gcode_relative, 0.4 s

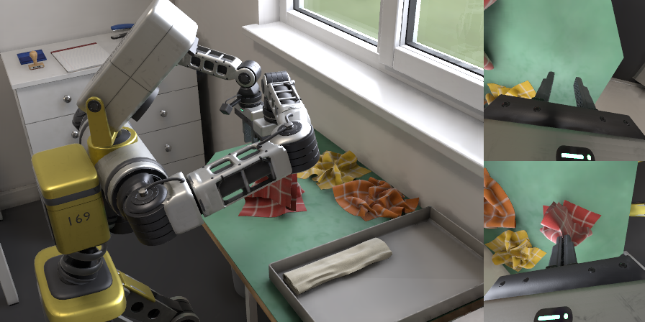R 447 28 138, 0 0 -100, -100 1 0, 2. L 473 234 92, 0 0 -100, -1 100 0, 39. Base. Camera -151 -1078 875, 35 79 -50, 90 -44 -5

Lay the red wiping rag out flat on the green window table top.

T1 G91 G1 X0.5 Y6.5 Z-0.6 A0.0 B0.0 C0.0 S0.0
T2 G91 G1 X-31.2 Y9.4 Z2.4 A0.0 B-0.1 C5.9 S38.7
